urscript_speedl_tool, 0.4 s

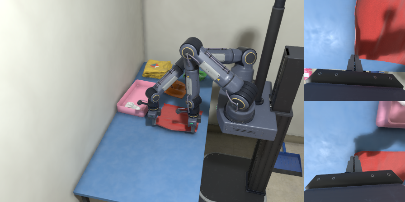R -21 1118 1255, 1 100 5, 24 -5 97, 2. L 211 1118 1182, 5 100 3, 24 -4 97, 2. Base. Camera 1159, -2 60 80, 100 3 0

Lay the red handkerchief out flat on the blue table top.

speedl(in_tool([-0.008, 0.083, -0.079, 0.23, 0.00, 0.04]), a=5) # right
rq_move(255) # right
speedl(in_tool([-0.010, 0.081, -0.077, 0.22, -0.12, 0.01]), a=5) # left
rq_move(255) # left
set_base([0.000, 0.000, 0.000])
